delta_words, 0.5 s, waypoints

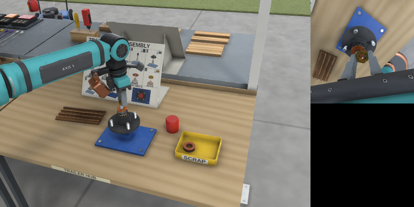R -165 659 936, 1 100 0, 47 0 -88, 27. Base. Camera 863, -3 59 81, 100 6 0

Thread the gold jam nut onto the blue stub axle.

R left 9 down 5 away 9 ccw 6 close 27 B500500500
